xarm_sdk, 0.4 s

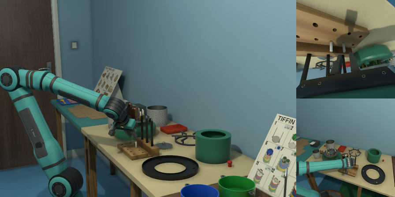R 337 -206 77, 62 17 -77, -26 97 0, 22. Camera -799 -1504 614, 68 71 -20, 72 -70 -2
arm.set_servo_cartesian([336.8, -205.8, 77.1, 179.9, 39.9, -165.1])
arm.set_gripper_position(171)

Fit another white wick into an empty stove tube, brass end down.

arm.set_servo_cartesian([336.9, -206.5, 52.6, 179.9, 39.9, -165.1])
